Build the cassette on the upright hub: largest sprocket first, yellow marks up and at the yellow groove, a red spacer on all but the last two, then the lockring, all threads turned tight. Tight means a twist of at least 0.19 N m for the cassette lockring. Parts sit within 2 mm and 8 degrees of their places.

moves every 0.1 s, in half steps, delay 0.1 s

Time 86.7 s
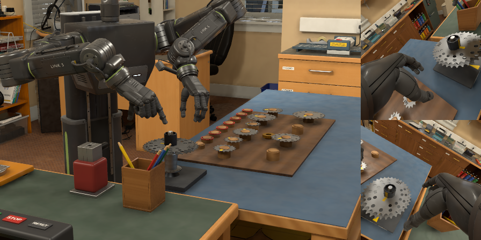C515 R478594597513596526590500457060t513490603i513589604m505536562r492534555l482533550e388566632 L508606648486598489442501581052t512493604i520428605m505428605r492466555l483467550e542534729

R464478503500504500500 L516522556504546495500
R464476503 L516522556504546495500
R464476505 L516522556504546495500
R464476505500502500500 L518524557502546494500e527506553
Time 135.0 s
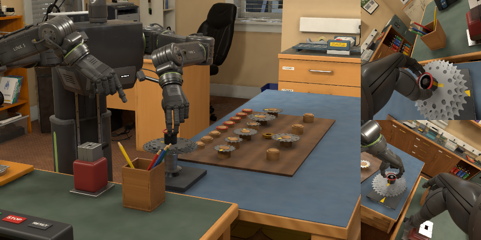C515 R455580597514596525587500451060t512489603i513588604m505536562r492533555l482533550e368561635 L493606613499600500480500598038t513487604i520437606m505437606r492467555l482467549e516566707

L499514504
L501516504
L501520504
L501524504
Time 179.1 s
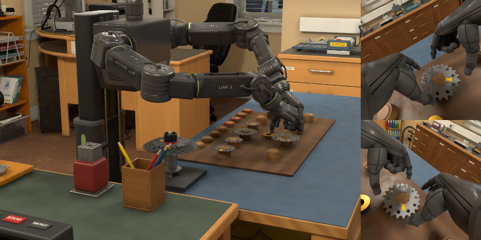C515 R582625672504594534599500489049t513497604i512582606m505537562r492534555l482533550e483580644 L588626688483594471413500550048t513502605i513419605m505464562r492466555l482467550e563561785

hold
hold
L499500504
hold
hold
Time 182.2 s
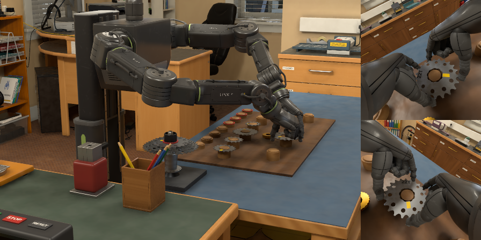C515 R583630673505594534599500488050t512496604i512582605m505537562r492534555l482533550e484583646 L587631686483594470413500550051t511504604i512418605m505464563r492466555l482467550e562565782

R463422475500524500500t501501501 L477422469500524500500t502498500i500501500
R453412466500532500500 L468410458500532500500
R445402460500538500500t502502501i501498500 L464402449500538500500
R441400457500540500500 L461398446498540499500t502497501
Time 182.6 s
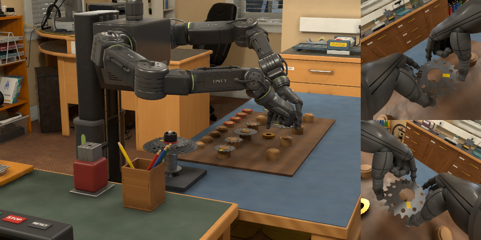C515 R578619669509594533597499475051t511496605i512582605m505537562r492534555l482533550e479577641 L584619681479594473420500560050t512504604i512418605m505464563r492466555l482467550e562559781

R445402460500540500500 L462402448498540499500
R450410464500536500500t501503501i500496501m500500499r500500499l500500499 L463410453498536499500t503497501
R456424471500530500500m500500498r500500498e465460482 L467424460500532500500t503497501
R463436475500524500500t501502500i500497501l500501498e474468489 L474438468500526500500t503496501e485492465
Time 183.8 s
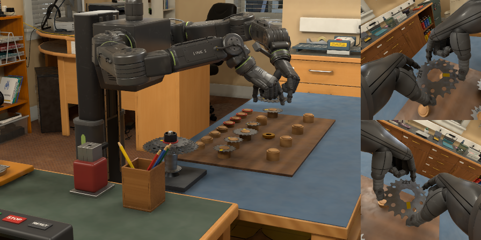C515 R566597660519594529585499447050t511496604i512581605m505537559r492535552l482534548e466567634 L575597670472594480443500582050t513503605i513418606m505464563r492466555l482467550e558554772

Lt500497501m500500498r500500499l500499499
Lr500500498l500500498 B500500499
Lm500500498 B499498492
Rt500503501i501497500 Lt502497500i500502500l500500499 B496493479
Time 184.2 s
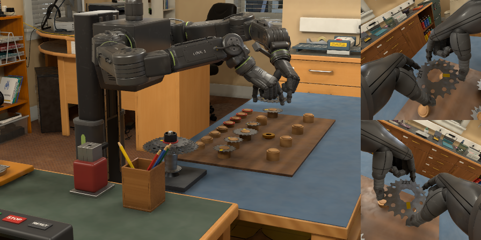C515 R566597659519594529585499447050t511496604i512581606m505537559r492535552l482534548e466567634 L575597669472594480443500582050t511503605i512418606m505464561r492466554l482467549e558554771

B493488463
B491485450
B490482440
B488480433
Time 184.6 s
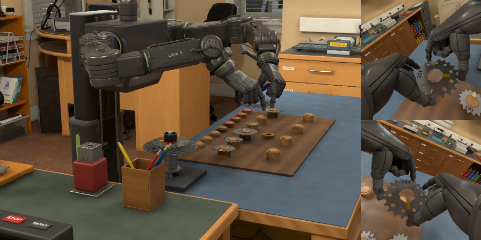C515 R547597642522594526578499437050t511496605i512581605m505537559r492535552l482534548e449567630 L557597651470594484453500588049t512503604i512419606m505464560r492466553l482467548e554554758

B487479430
B487480431
B488481435
B490483443
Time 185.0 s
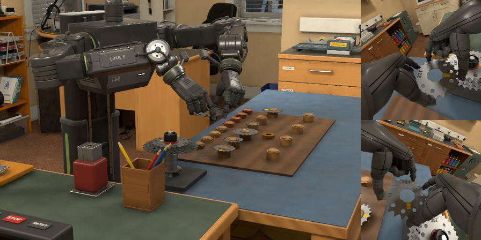C515 R506597617528594521561499421050t510496605i512581605m505537559r492535552l482534548e404567628 L518597623467594492475500597049t512503604i512419606m505464560r492466553l482467548e538554725

Rt502503501 B492486455
B495490468
B498495483
hold
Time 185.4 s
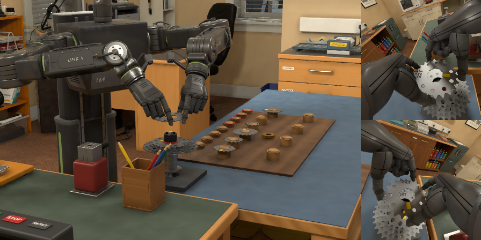C515 R487597609530594518553499415050t511496605i512581605m505537559r492535552l482534548e388567630 L500597614466594495485500599049t512503604i512419606m505464560r492466553l482467548e531555714

hold
hold
hold
hold
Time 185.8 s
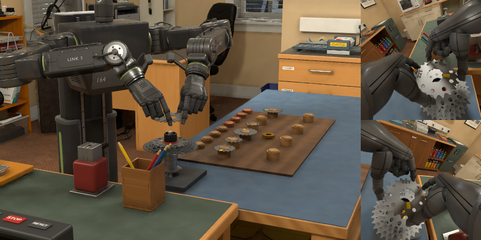C515 R488597609530594518552499415050t511496605i512581605m505537559r492535552l482534548e387567631 L500597614466594495485500599049t512503604i512419606m505464560r492466553l482467548e530555713

hold
hold
hold
hold
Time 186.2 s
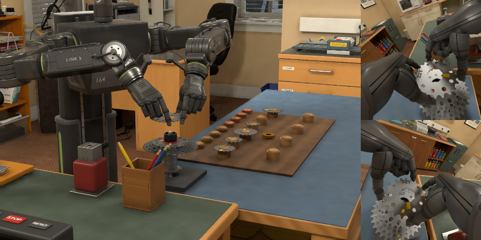C515 R487597609530594518552499415050t511496605i512581605m505537559r492535552l482534548e386567631 L500597614466594495485500599049t512503604i512419606m505464560r492466553l482467548e530554713

hold
R501508504499500504500 L501510504499500504500
R503520505496500505500 L502524507496500505500
R503532505496500507500 L502536507496500507500
R503538505 L502542507
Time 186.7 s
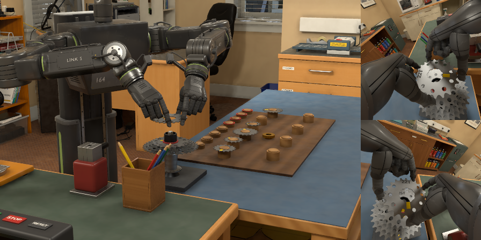C515 R487599609529594517553500415050t511497605i512581605m505537559r492535552l482534548e387567630 L500599614465593494485500599049t512503604i512419606m505464560r492466553l482467548e531556713

R501538504 L501540504
R501532504 L499534504
R499522504 L499522504
hold
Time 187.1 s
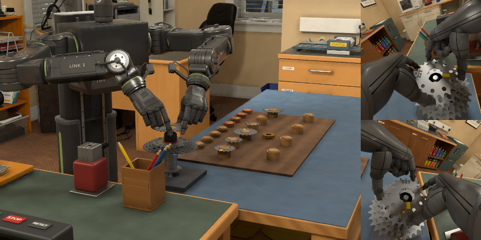C515 R487605609527595516553500415050t511496605i512581605m505537559r492535552l482534548e388569631 L500605614463593493485501599049t512503604i512419606m505464560r492466553l482467548e532560714

hold
hold
hold
R501498502499500502500 L501500504499498502500
R503500503499498504500 L501502502499498504500
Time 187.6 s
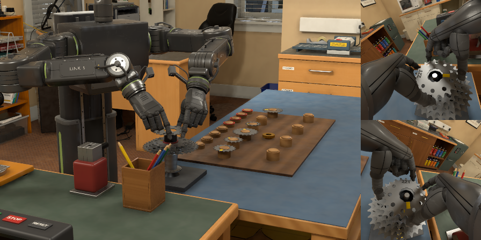C515 R487606609527595516553500415050t511497605i512581605m505537559r492535552l482534548e387570631 L500607614463593493485501599049t512503604i512419606m505464560r492466553l482467548e532561714

R503502503 L501506502
R503504505 L501508502
R501508504 L499508504t502497501i500501500m500500499
R499510504 L499510504
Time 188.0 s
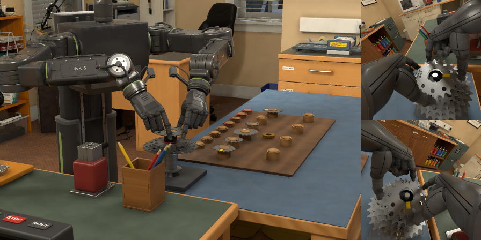C515 R488607609525596516553500415050t511497605i512581605m505537559r492535552l482534548e388570630 L500608614461592493484501599049t512503604i512419606m505464560r492466553l482467548e532562714

R499512504 L499512504
R501514504 L499514504
R501514504 L499514504l500500499
R501514504 L499514504r500500499
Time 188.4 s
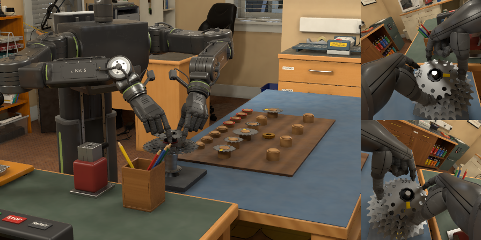C515 R487609609525596516553500415050t511497605i512581605m505537559r492535552l482534548e388571631 L500609614461592493484501599049t512503605i512419605m505464559r492466553l482467548e532563714

hold
hold
hold
hold
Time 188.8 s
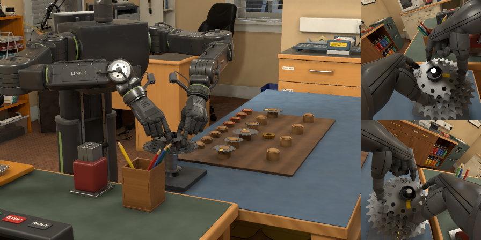C515 R488611609525596516553500415050t511497605i512581605m505537559r492535552l482534548e388572631 L500611614461592493484501599049t512503605i512419605m505464559r492466552l482467547e532564714

R498498501t501501500i500498501 L503500505
R494498500i500499500 L507498506t500499500
R492498500t500499500i500501500 L509498506t500501500i500499500
R490498499t500498500 L511496507t500502500i500498500
R485494496t499497500i500503500 L514494508t500503500i500497500
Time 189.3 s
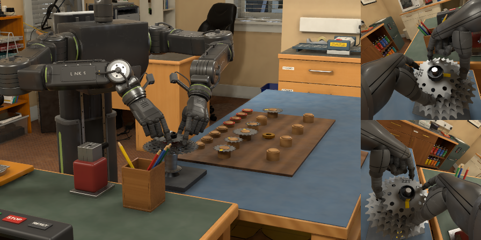C515 R487611609525596516553500415050t512497605i512581605m505537559r492535552l482534548e388572631 L501612614461592493484501599049t512503605i512419605m505464559r492466552l482467547e533564714

R481486495t500495499i500507499m500500501r500500501l500500501 L518486511t500507499i500494499m500500502r500500501l500500501
R483466495t501495499m500500502r500500502 L516466511r500500502e505482504
R488448499i501504499r500499502 L512444509i501496499m500500503
R492436500m500500502r500500501 L508432508r500500502l500500501
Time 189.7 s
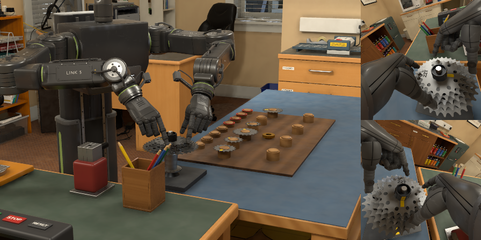C515 R484608608525596516553500415059t512491604i512589604m505537561r492535554l481534549e385570631 L504609615461592493484501599058t512510604i512413605m505464561r492466554l482467548e534561716

R494434500t501499500r500500501l501500501 L505430505t501501500l500500501
R498450501r500500501e502476499 L503448505l501500502
hold
Rl500499501
